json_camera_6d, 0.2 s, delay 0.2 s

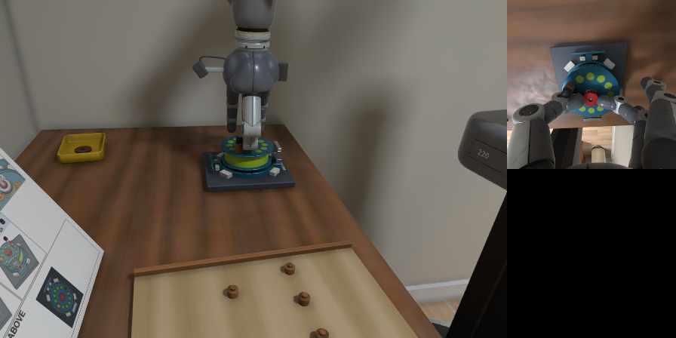R -10 -54 709, -4 89 46, -7 -46 89, 20, tips 0 -23 157, 30 94 176, 0 20 159, -30 95 176. Base. Camera 1143, 5 -89 -46
{"arm": {"position": [-0.010, -0.054, 0.709], "rotation": [-0.996, -0.006, -0.086, -0.073, -0.459, 0.886], "gripper": 0.020, "thumb": [0.000, -0.023, 0.157], "index": [0.030, 0.094, 0.176], "middle": [0.000, 0.020, 0.159], "ring": [-0.030, 0.095, 0.176]}, "base": [0.000, 0.000, 0.000]}

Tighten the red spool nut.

{"arm": {"position": [-0.011, -0.054, 0.709], "rotation": [-0.731, -0.340, 0.591, 0.681, -0.304, 0.667], "gripper": 0.005, "thumb": [0.000, -0.007, 0.149], "index": [0.030, 0.094, 0.176], "middle": [0.000, -0.006, 0.143], "ring": [-0.030, 0.095, 0.176]}, "base": [0.000, 0.000, 0.000]}
